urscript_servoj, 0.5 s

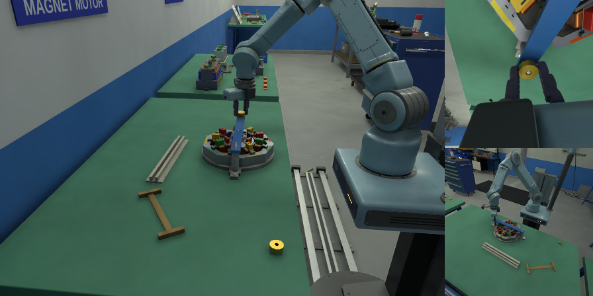R joints 54 38 36 109 -45 51 -136, 487 -226 103, 0 0 -100, 83 55 0, 28. Torso joints 544. Base. Camera 450 920 498, 9 -90 -43, -99 -10 1
servoj([0.9381, 0.6579, 0.6307, 1.9019, -0.7850, 0.8820, -2.3798])
rq_move(154)
set_torso([0.544])
set_base([0.000, 0.000, 0.0000])

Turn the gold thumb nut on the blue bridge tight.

servoj([0.7977, 0.6026, 0.4503, 1.9211, -0.5990, 0.8174, -1.5874])
rq_move(255)
set_torso([0.543])
set_base([0.000, 0.000, -0.0001])
